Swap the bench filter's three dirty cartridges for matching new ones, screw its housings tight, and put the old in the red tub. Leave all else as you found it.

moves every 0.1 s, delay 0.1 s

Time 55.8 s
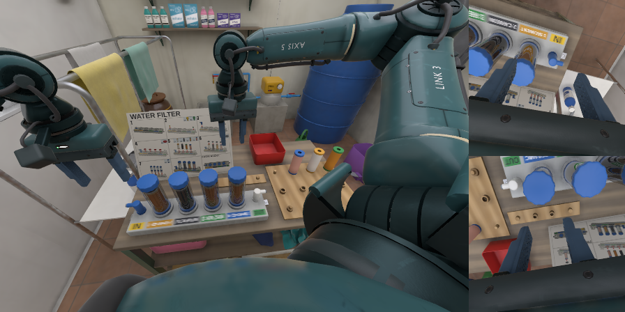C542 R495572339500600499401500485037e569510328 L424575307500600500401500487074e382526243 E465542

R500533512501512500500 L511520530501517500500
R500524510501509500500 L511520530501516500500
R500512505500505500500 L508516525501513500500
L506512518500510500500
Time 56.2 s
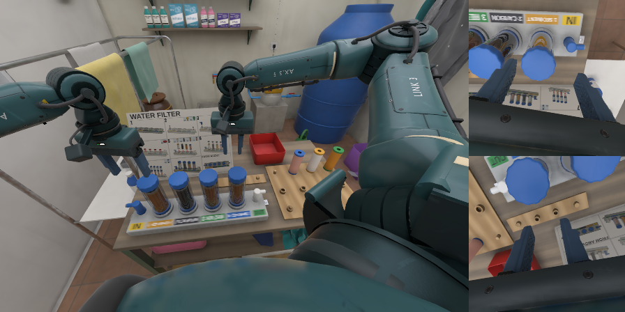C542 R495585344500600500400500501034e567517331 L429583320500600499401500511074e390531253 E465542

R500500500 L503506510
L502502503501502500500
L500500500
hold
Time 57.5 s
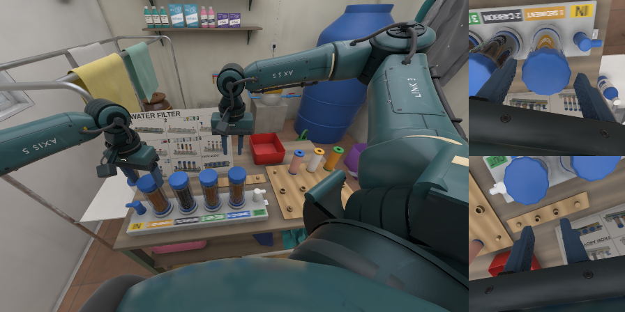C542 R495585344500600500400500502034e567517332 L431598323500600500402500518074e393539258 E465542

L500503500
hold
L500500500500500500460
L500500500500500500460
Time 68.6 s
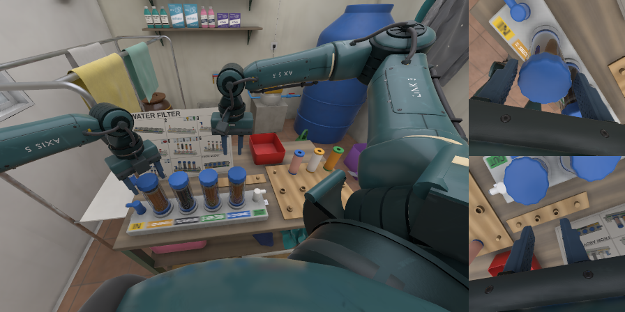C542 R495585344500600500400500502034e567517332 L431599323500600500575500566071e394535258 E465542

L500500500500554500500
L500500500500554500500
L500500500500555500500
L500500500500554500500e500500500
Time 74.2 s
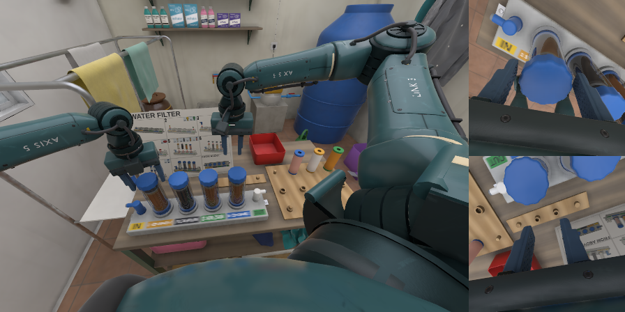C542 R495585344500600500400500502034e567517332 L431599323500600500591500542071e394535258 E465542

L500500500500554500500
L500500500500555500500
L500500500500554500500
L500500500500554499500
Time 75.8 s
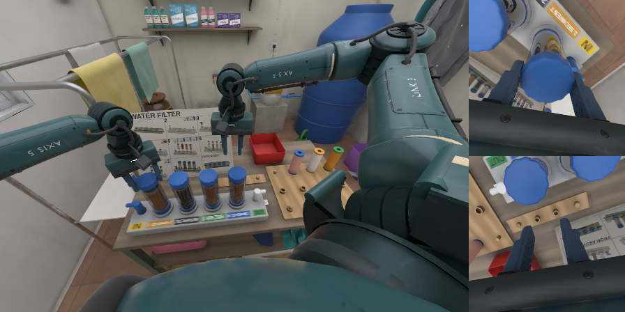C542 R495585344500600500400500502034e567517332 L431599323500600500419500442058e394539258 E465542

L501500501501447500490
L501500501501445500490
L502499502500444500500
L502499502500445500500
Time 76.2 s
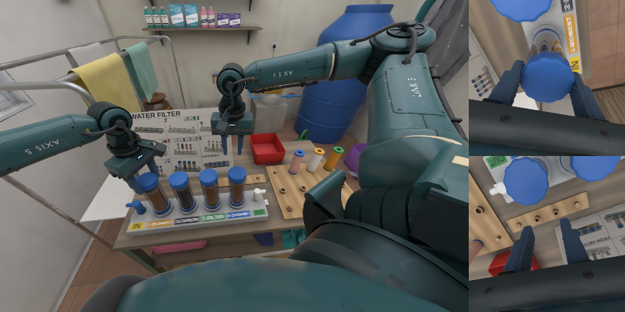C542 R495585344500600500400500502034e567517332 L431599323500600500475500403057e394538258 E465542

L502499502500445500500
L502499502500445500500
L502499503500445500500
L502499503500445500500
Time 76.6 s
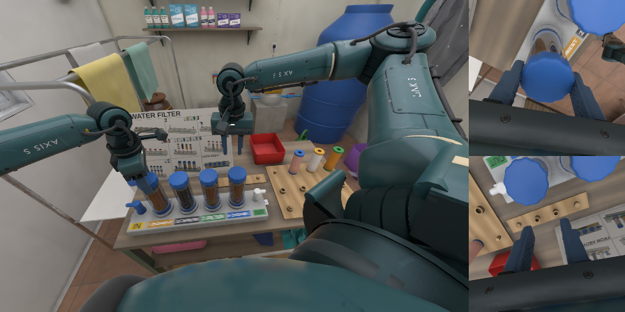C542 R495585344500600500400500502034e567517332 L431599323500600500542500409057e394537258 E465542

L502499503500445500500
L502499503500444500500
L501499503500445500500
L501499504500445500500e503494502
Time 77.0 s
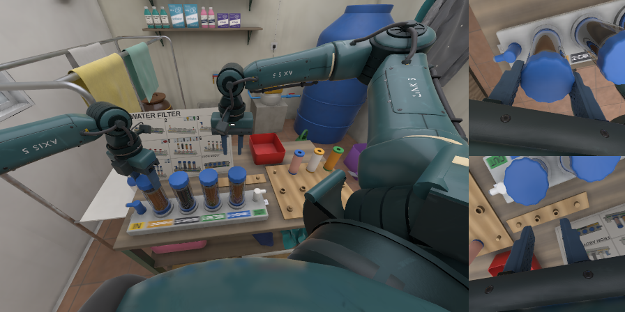C542 R495585344500600500400500502034e567517332 L431599323500600500597500475057e393537258 E465542

L501499504500445500500e504492503
L501499504500445500500
L501499503500444500500
L500498503500445500500
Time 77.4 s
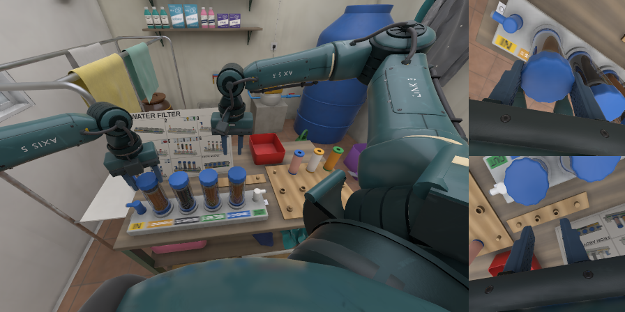C542 R495585344500600500400500502034e567517332 L431599323500600500586500552057e394534258 E465542

L500498503500445500500
L500497503499445500500
L500496503499445500500
L500496502499445500500
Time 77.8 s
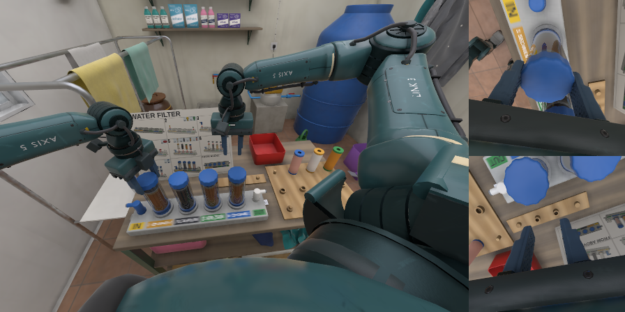C542 R495585344500600500400500502034e567517332 L431599323500600500523500597057e394533258 E465542

L500497501500445500500
L500498500500449500500
L500498500500468500500
L500499500500488500500
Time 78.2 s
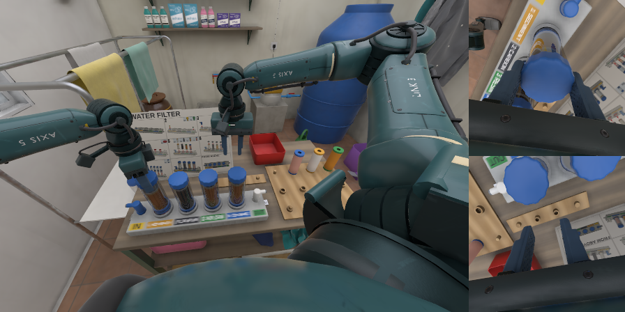C542 R495585344500600500400500502034e567517332 L431597323500600500448500585057e395531258 E465542

hold
hold
L500485499
L499469499
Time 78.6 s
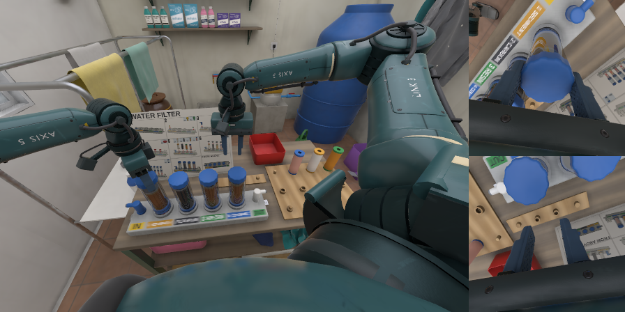C542 R495585344500600500400500502034e567517332 L431597323500600500439500579057e395530258 E465542

L499455499
L500450499
L500446500
R498500499 L500447500
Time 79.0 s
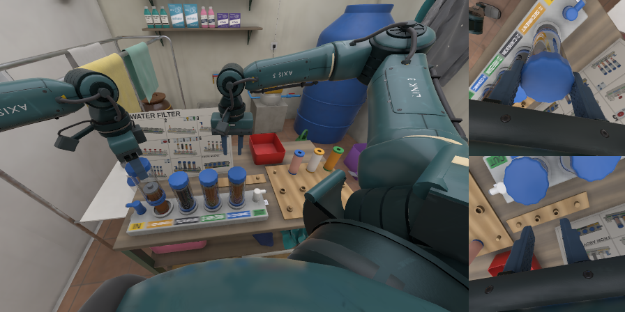C542 R495585344500600500400500502034e567517332 L431581323500600500439500579057e396523256 E465542

R486500495 L499453498
R473501491 L497460495
R460502487 L490469484
R454502484e454489506 L481477471
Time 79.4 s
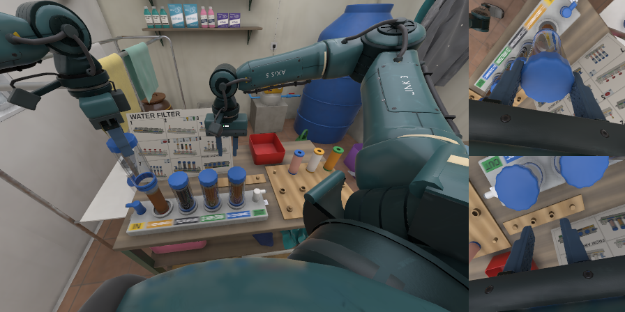C542 R490585342500600500400500502034e561516333 L430560322500600500439500579057e398514254 E465542

R451502482 L475484461
R450501482501501501500 L472489456e471493459
R451502483 L472494455
R451502484500500501500 L471496455
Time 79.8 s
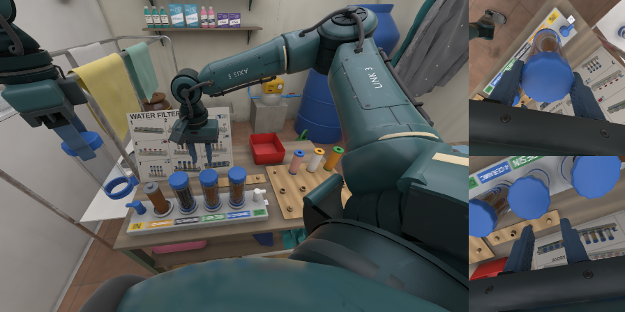C542 R470586335501600500400501502034e541512335 L421553307500600500439500579057e388510241 E465542

R452502483 L471498455
R452502483e452501490 L471499455
R451502483 L471500454e484503451
R453502484 L473500456e489500450
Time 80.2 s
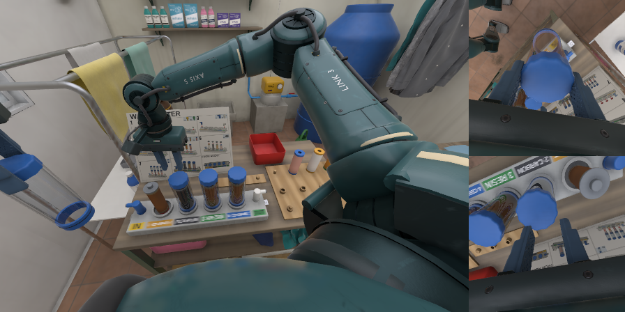C542 R449587329500600500400500502034e520513333 L409552288500600500439500579057e377511221 E465542

R461501486 L477500463
R471501490 L483500472
R484500495 L491500485
hold
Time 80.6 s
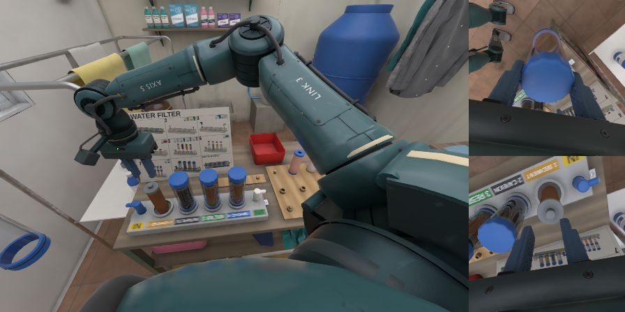C542 R432587323500600500400500503034e504516328 L399552273501600500439500579057e373513204 E465542

hold
hold
hold
hold
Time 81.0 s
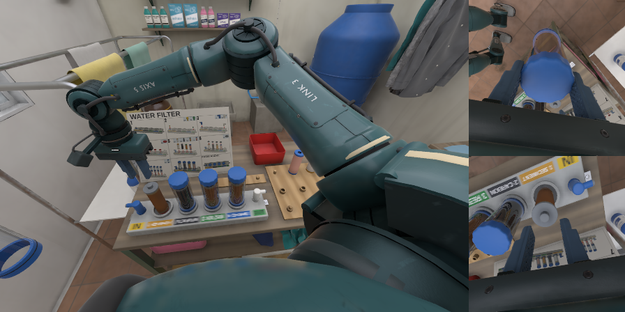C542 R431587323500600500400500502034e503516327 L398552271500600500439501579057e373514202 E465542

R502511502 L500499500
R504521504
R503527503
R501524501
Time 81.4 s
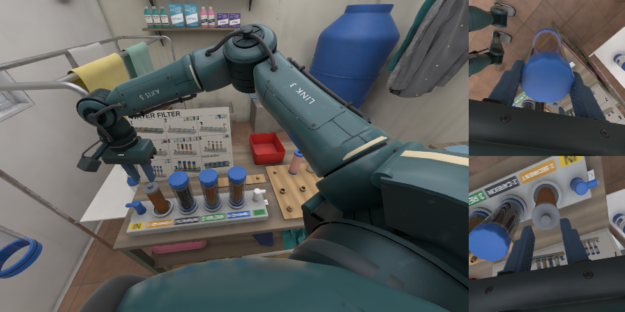C542 R432593324500600500400500503034e503518328 L398552271500600500439501579057e373514202 E465542

R500519499
R500512499
R500506500
L500500500
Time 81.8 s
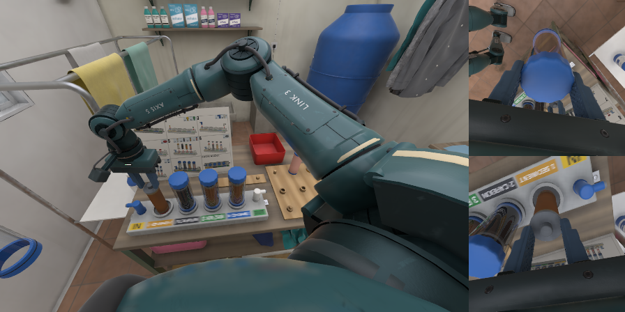C542 R432600324500600500400500503034e502522329 L398552271500600500439500579057e373514202 E465542

hold
R500500500501500500466
hold
hold
hold
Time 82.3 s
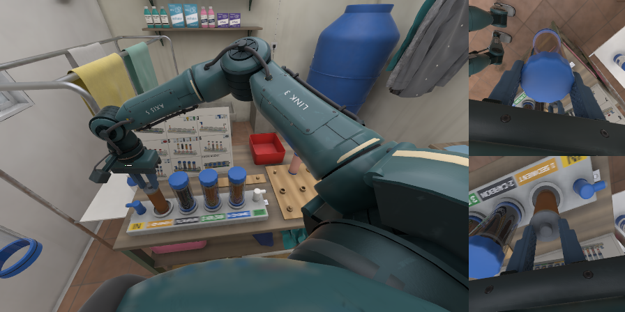C542 R432600324500600501400500502025e502522329 L398552271500600500439500579057e373514202 E465542

hold
hold
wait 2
R500485500
R502471500
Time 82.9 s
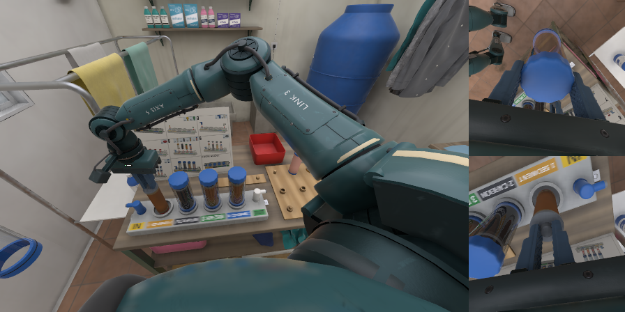C542 R432600324500600501400500503014e502522329 L398552271500600500439501579057e373514202 E465542

R511465503e515480501
R523469506e525478504
R536475509499500500500
R546484511
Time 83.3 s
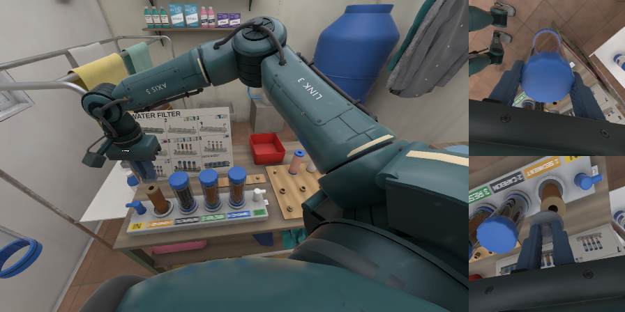C542 R435589324500600501400500502014e508514329 L398552271500600500439501579057e373514203 E465542

R552490513
R553495513
R554498513e553497506
R554500513e552498502
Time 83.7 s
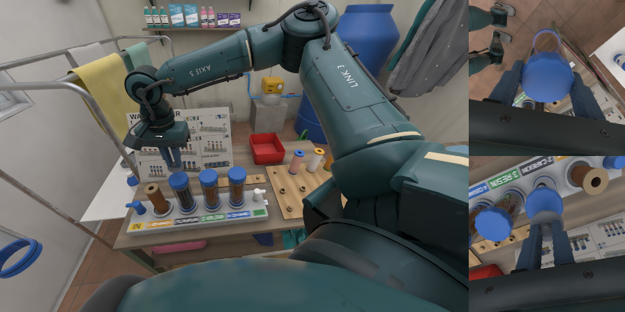C542 R457583329499600500400499502014e529511334 L398552271500600500439501579057e373514202 E465542

R554501514
R554502514
R554503513
R553502513
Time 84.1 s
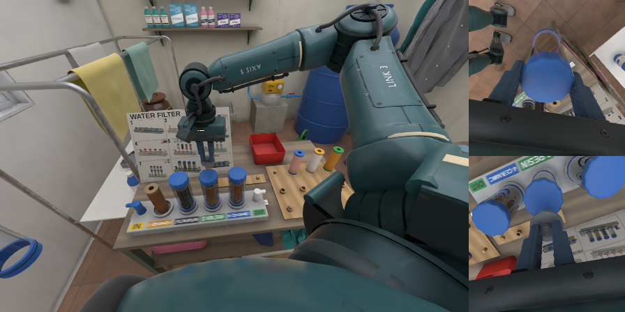C542 R480583335499600500400499502014e553512334 L398552271500600500439501579057e373514202 E465542

R553502513
R552502513
R553504513
R553505514
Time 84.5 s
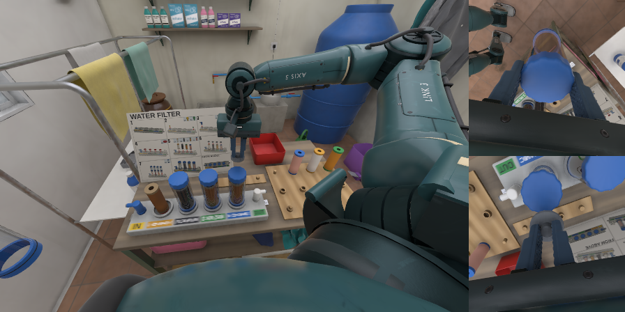C542 R502584340499600500400499502014e576520329 L398552271500600500439501579057e373514202 E465542

R552510514
R551515513
R547522512500499499500
R544529512
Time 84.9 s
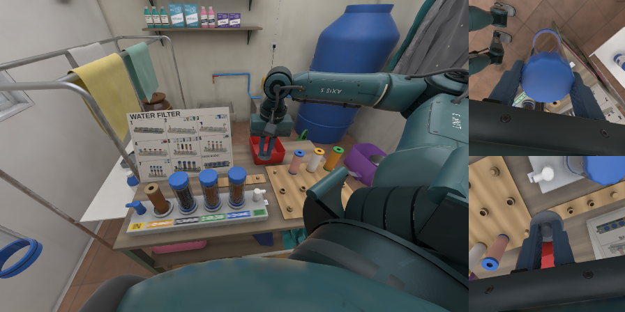C542 R522587344499600500400499502014e594534318 L398552271500600500439501579057e373514202 E465542

R539537510
R532543508
R523549506
R515550504e503501496
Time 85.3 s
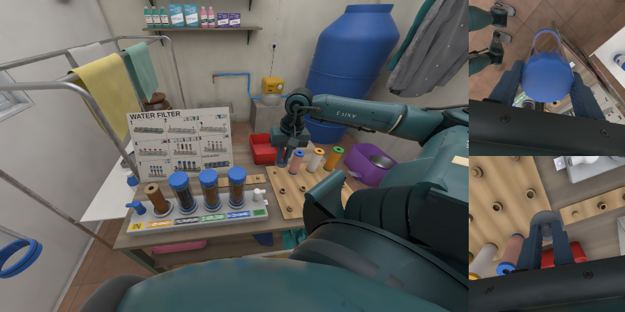C542 R540603348500600500400500502014e603546308 L398552271500600500439500579057e373514202 E465542

R508544502
R504534501
R501519500
hold
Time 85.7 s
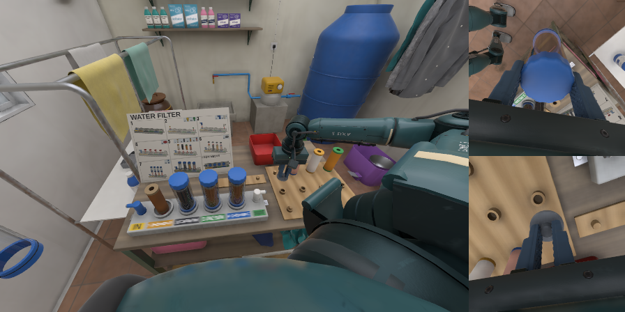C542 R545622349500600500400500502014e603546308 L398553271500600500439500579057e373514202 E465542

hold
hold
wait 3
R501499501
hold
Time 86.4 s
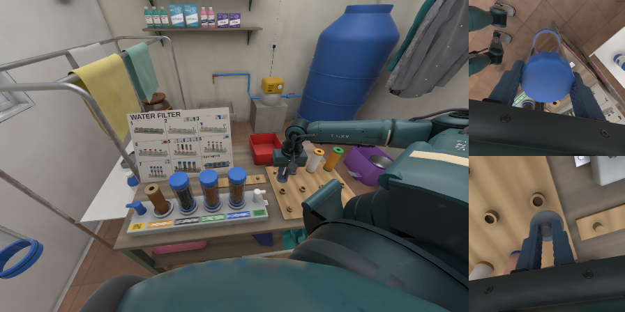C542 R545623349500600500400500502014e603546309 L398553271500600500439501579057e373514202 E465542

hold
hold
R503507492
R505514485
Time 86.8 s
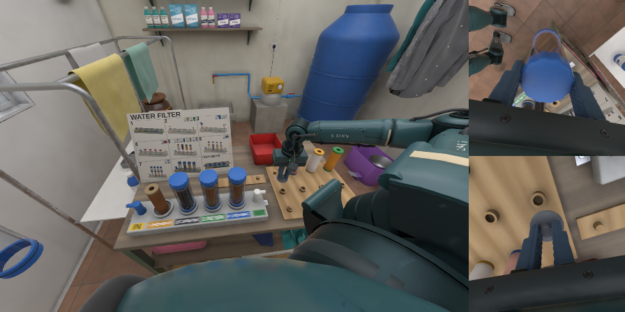C542 R545623349500600500400500502014e603546308 L398553271500600500439501579057e373514202 E465542

R505517486500500501500
R503516491
R502516495e498496504
R500515499
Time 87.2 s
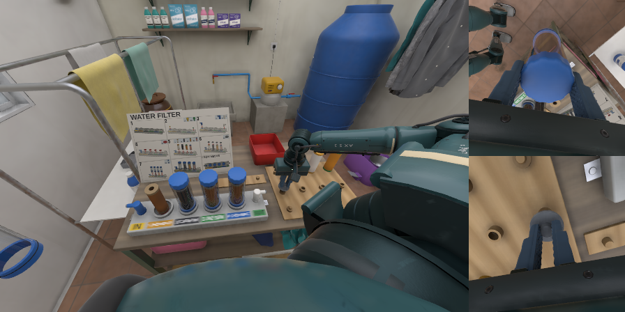C542 R547630344499600500400499502014e605547306 L398553271500600500439500579057e373514202 E465542

R500514500
R500513500
hold
R500503499
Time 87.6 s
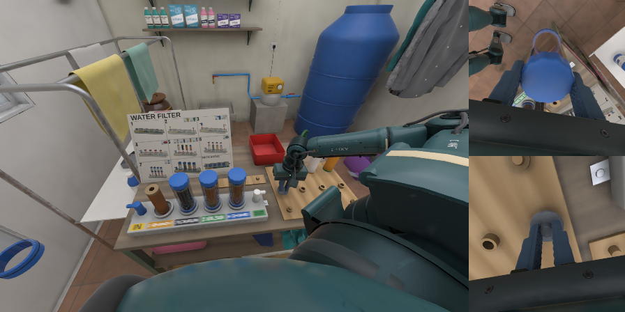C542 R547636344499600500400499502014e603546309 L398553271500600500439500579057e372514202 E465542

hold
hold
R500503499499500500516
hold
hold
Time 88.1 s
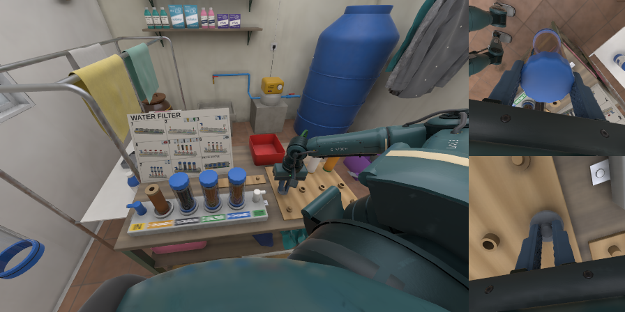C542 R547636344500600500400500502020e603546309 L398553271500600500439500579057e372514202 E465542

hold
R500500500
hold
R499492500
R499479500
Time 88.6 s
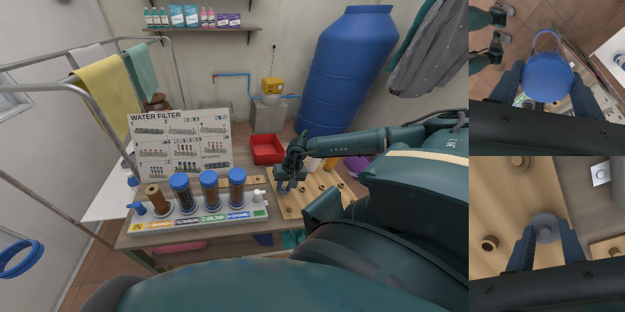C542 R547637344500600500400500502030e602546310 L398553271500600500439500579057e372514202 E465542

R498464500
R496455499e509499488
R491450498
R487449497
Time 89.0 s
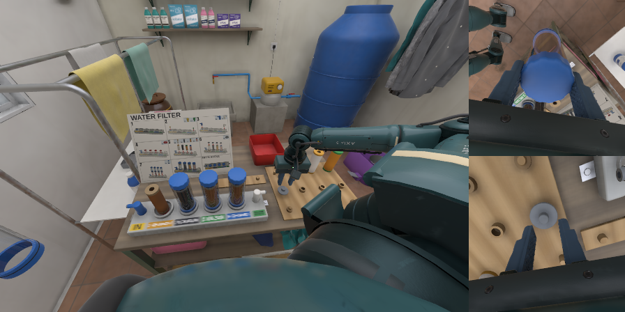C542 R546626344499600500400499502030e605547305 L398553271500600500439501579057e372514202 E465542

R480452497
R473456495
R466462493
R459468492
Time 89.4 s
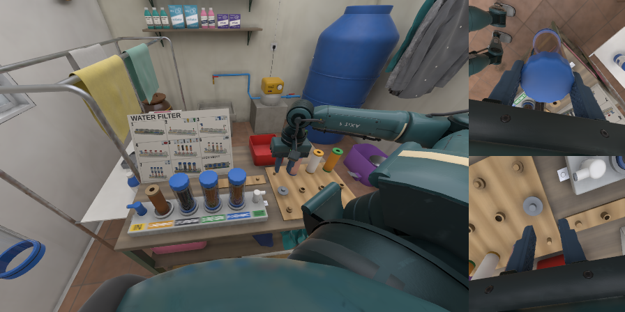C542 R540606343499600500400499502030e604545307 L398554271500600500439501579057e372514202 E465542

R455476491500500500532
R451483490
R450490489
R449496490499500500500
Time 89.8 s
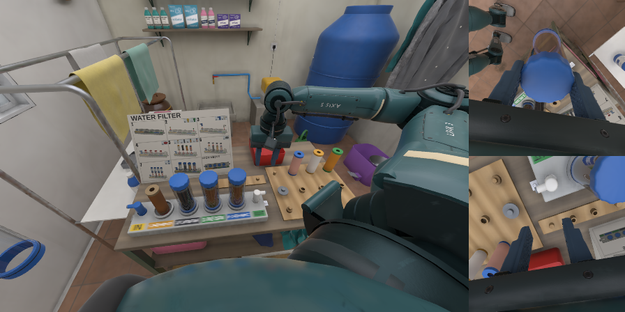C542 R519593339500600501400500502044e592537321 L398554271500600500439500579057e372514202 E465542

R449499490
R448500490
R448500489
R449500489e448490516
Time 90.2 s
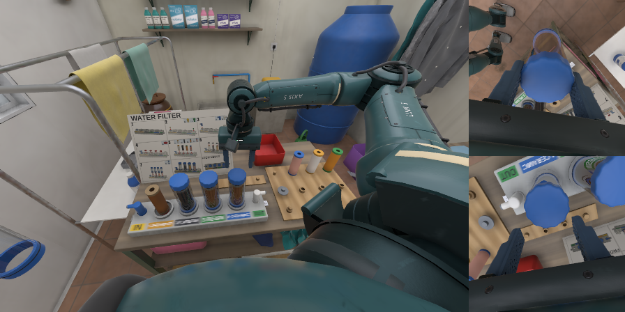C542 R498591335500600500400500502062e571531334 L398554271500600500439500579057e372514202 E465542

R448500490e448490512
R448501490e446492508
R448501490e446494504
R449500490
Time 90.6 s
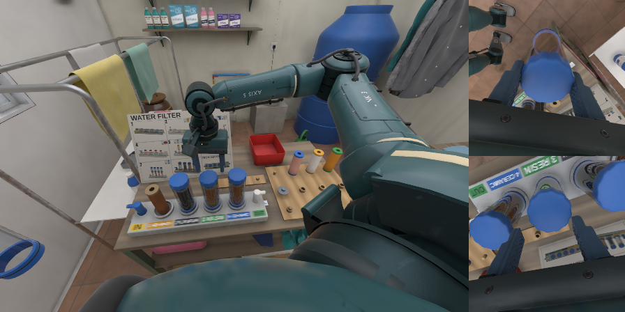C542 R476591331500600500400500502062e549527339 L398553271500600500439501579057e372514202 E465542

R449500490
R449500490
R448500490501500501500
R448500490
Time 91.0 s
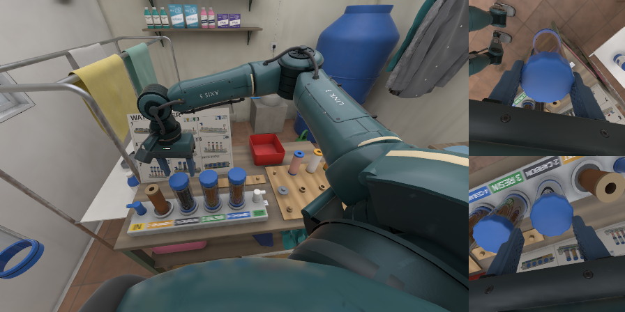C542 R454591327500600499400500502062e526526339 L398553271500600500439500579057e372514202 E465542

R453500491
R462500493
R476500496
R490500499
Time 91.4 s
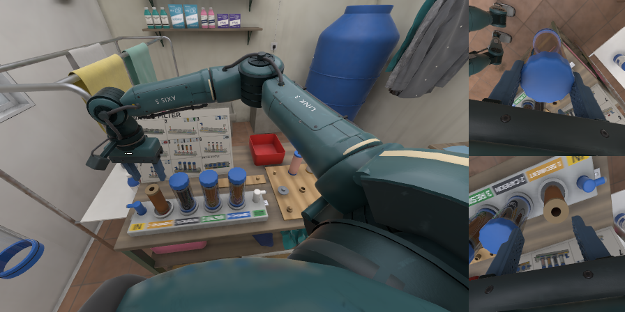C542 R434591324500600500400500502062e507528333 L398553271500600500439500579057e373514202 E465542

hold
hold
hold
hold
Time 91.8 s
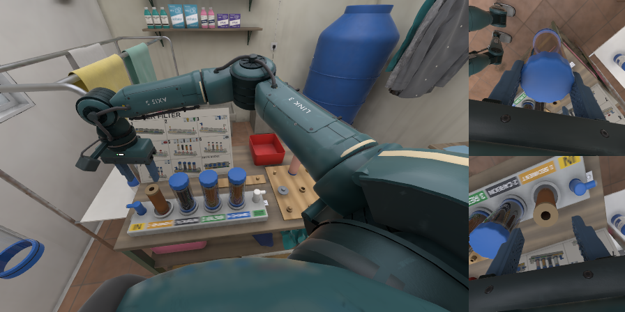C542 R431591323499600500400499502062e505529332 L398553271500600500439501579057e373514202 E465542

hold
R500501500
hold
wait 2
R500513501
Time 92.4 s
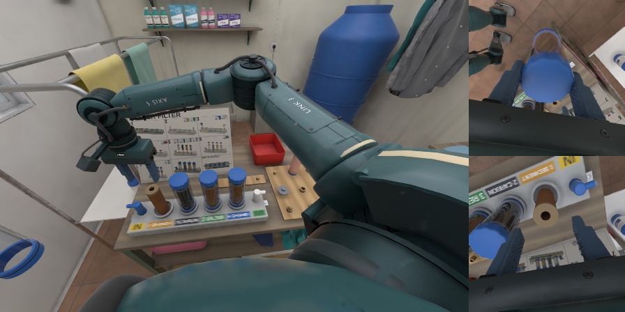C542 R431591323499600500400499502062e505529332 L398553271500600500439501579057e373514202 E465542

R500527501
R500537501
R500538501e496515500
R500534500
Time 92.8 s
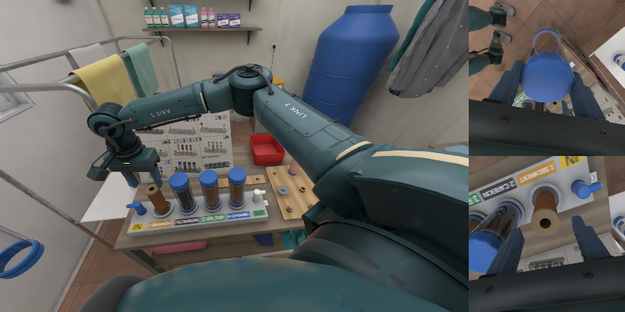C542 R431601324499600500400499502062e504534332 L398553271500600500439501579057e373514202 E465542

R500525500
R501514500
hold
hold
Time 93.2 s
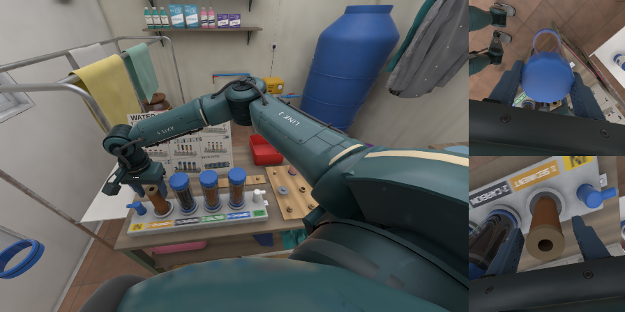C542 R432612324500600500400500502062e503538332 L398553271500600500439500579057e373514202 E465542

R500499500500500500460
R500499500500500500460
R499500500500500500460
R500500500500500500460
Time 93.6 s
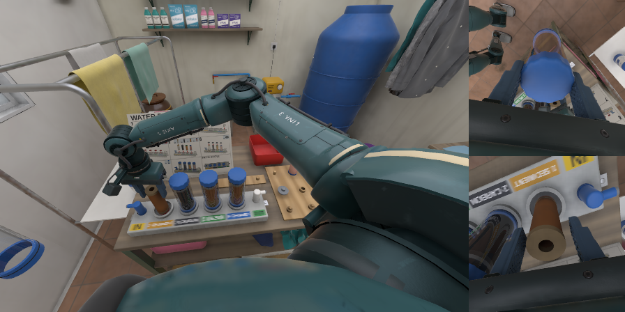C542 R432612324500600500400500502051e503538332 L398553271500600500439501579057e373514202 E465542

R500500500500500500460
R499500500500500500490
R499500500500500500490
R499500500500500501490
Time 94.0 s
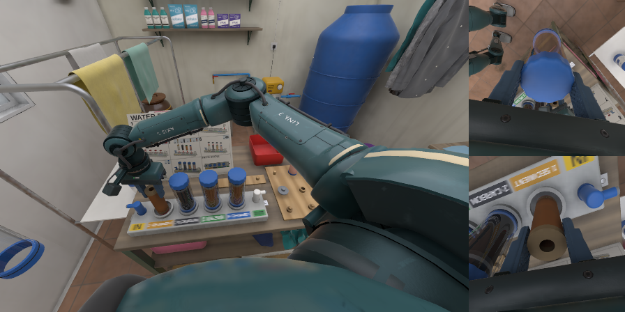C542 R432612324500600500400500502040e503538332 L398553271500600500439501579057e372514202 E465542

hold
hold
hold
hold
R499484500
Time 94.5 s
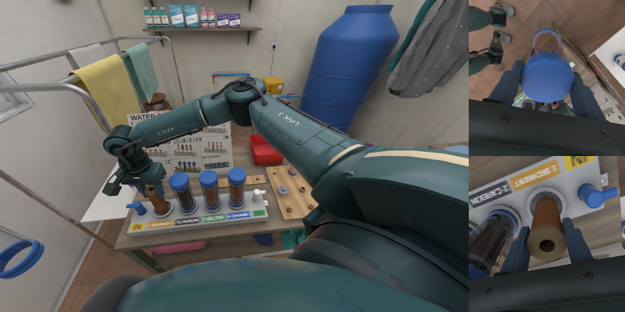C542 R432612324500600500400500502040e503538332 L398553271500600500439500579057e372514202 E465542

R499468500
R500455500
R502449501500500500500
R504445503
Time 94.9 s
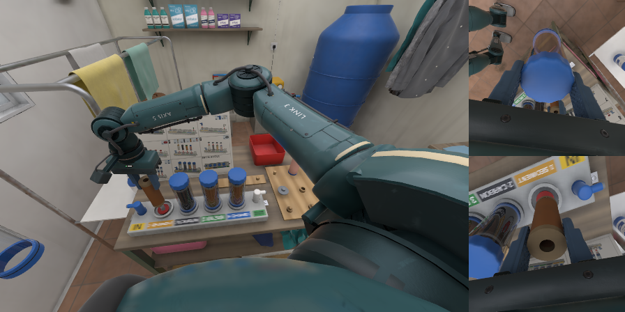C542 R432598324499600500400499502040e504533332 L398553271500600500439501579057e373514202 E465542

R506446505
R511448509
R516452513
R524464519
